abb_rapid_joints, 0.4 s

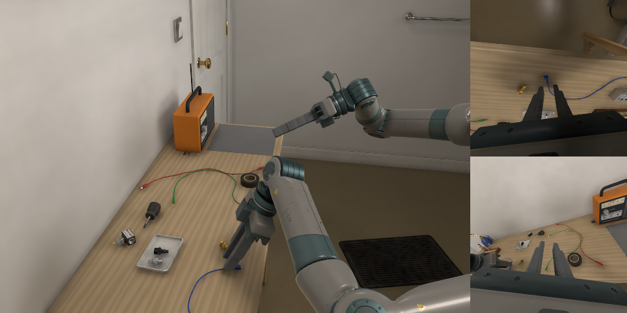R joints 46 54 -26 137 -138 78 75, 639 -273 1071, 88 24 -42, 1 -87 -49, 22. L joints 74 18 -71 94 49 -101 78, 725 72 893, 43 10 -90, -22 97 1, 25. Torso joints 636. Base. Camera 622 743 1559, 12 -86 -49, -99 -14 1
T_ROB_R: MoveAbsJ [45.7,54.5,-25.9,137.0,-137.7,77.8,75.1], vmax, fine, tool0;
T_ROB_R: g_MoveTo 22.1;
T_ROB_L: MoveAbsJ [74.5,18.4,-70.8,93.7,49.3,-100.6,77.9], vmax, fine, tool0;
T_ROB_L: g_MoveTo 25.1;
Set_torso [636.1];
Set_base [0.0,0.0,0.0];

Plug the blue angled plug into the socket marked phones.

T_ROB_L: MoveAbsJ [73.2,18.7,-71.4,93.7,48.2,-99.3,77.5], vmax, fine, tool0;
Set_base [-0.1,0.1,0.0];
